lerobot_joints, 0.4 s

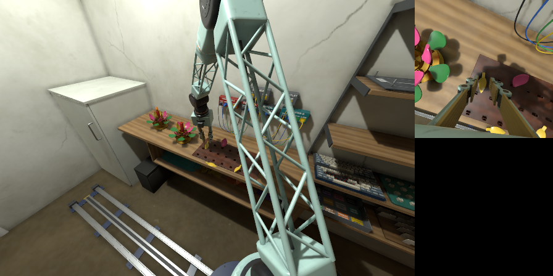R joints 2 38 106 -20 31 50, 822 -88 72, 13 -18 -98, -57 -82 8, 36. Torso joints 18. Base. Head -20 37. Camera 62 181 682, 75 -27 -60, -34 -94 0
{"j1.pos": 2.1, "j2.pos": 37.7, "j3.pos": 105.7, "j4.pos": -20.4, "j5.pos": 30.5, "j6.pos": 49.5, "grip.pos": 20, "t1.pos": 17.9, "forward.pos": 0.0, "left.pos": 0.0, "turn_left.pos": 0.0, "pan.pos": -19.7, "tilt.pos": 36.7}

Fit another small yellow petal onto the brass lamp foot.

{"j1.pos": 3.6, "j2.pos": 37.5, "j3.pos": 107.8, "j4.pos": -15.9, "j5.pos": 25.4, "j6.pos": 43.8, "grip.pos": 20, "t1.pos": 17.9, "forward.pos": -0.1, "left.pos": 0.0, "turn_left.pos": 0.0, "pan.pos": -19.7, "tilt.pos": 36.7}
